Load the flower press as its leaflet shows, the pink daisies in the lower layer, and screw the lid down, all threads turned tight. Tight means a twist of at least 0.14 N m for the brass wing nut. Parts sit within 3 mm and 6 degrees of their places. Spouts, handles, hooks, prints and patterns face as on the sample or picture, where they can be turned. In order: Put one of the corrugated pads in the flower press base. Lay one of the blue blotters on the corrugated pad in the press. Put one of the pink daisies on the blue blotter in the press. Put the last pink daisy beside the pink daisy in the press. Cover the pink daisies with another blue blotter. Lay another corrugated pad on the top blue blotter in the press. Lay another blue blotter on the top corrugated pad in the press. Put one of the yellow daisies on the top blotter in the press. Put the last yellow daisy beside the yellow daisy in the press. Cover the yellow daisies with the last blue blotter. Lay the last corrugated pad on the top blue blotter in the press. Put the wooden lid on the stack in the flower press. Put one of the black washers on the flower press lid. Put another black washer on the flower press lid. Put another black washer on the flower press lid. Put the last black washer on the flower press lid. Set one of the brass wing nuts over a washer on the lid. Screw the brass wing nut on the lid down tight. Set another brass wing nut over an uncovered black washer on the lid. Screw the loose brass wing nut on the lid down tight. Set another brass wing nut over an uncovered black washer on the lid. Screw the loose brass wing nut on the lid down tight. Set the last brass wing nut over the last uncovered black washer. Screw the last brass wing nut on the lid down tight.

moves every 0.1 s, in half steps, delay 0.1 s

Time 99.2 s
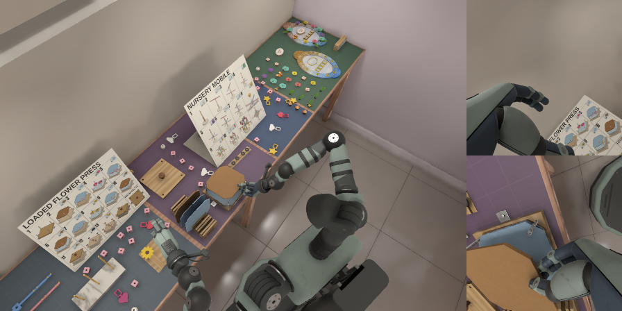C558 R518826414406520526516597483000t513533604i520545605m505546604r492536546e610754430 L448756334456571555546570446063t513498605i520423605m505423605r492466555e479777242

R502532501498500499500
R502534501
R502530499
R502522499
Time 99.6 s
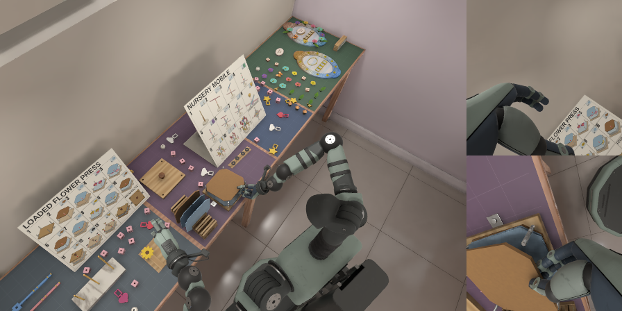C558 R518832414406522526517597481000t513533604i520545605m505546604r492536546e608758430 L447756334456571555546570446063t513498605i520423605m505423605r492466555e479777242

R502514499
R502506499
R502502499
hold
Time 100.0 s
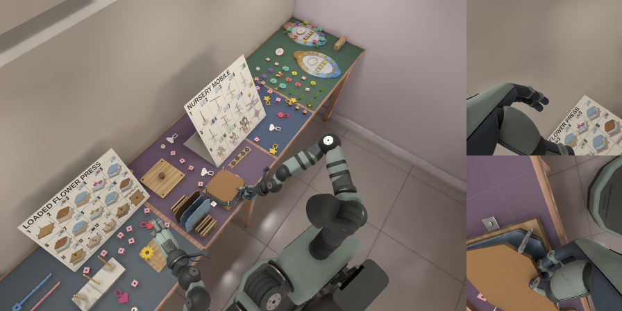C558 R518835414406522526517597481000t513533604i520545605m505546604r492536546e608760431 L448756334456571555546570446063t513498605i520423605m505423605r492466555e479777242

hold
Rt503514494i498492497m499494497
Rt501505498i499497499m500498499
Rt500499500i500501500m500501500
hold
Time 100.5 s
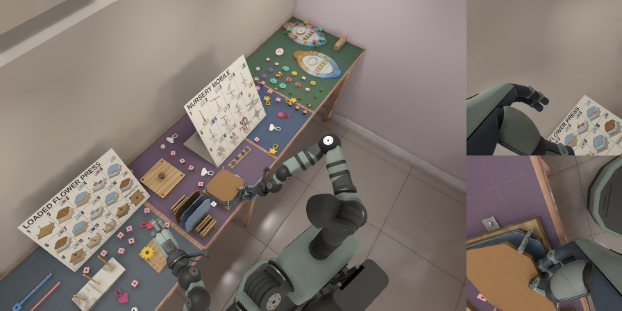C558 R518835414406522526517597481000t513533604i520545605m505546604r492536546e608761431 L448756334456571555546570446063t513498605i520423605m505423605r492466555e479777242

Ri500501500m500501500
Rt500499500m500501500
Ri500501500m500502500
R504498499t500499500m500501500
R507500496
